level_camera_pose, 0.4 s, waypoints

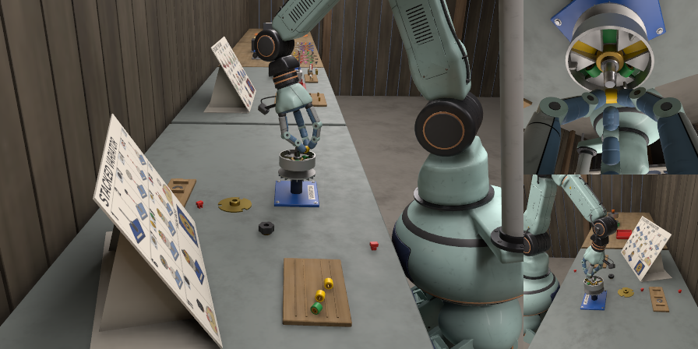R 109 373 1138, 32 93 -21, 86 -19 47, 11, tips 0 -14 147, 13 8 147, -10 6 145. Base. Camera 512, 0 37 93, 100 0 0
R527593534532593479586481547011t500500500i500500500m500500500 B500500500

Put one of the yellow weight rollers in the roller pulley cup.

R527598534531593480586482548000t500503499i497496498 B499499500
